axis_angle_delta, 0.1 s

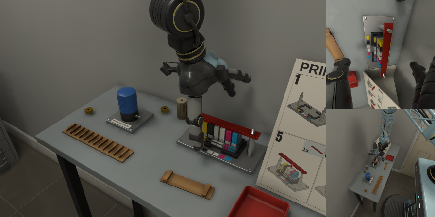R 530 -429 126, 25 -23 -94, 95 -13 29, 152, tips 0 -91 177, 30 124 158, 0 88 178, -30 124 157. Camera -22 -605 536, 71 42 -56, 47 -88 -6

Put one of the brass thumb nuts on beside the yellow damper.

position: 0.6 2.5 -0.1; rotation: 0.24 -0.33 -0.91 8.7; gripper: 13.9; thumb: 0.0 1.0 -0.1; index: 0.0 0.0 0.0; middle: 0.0 -0.9 -0.1; ring: 0.0 0.0 0.0
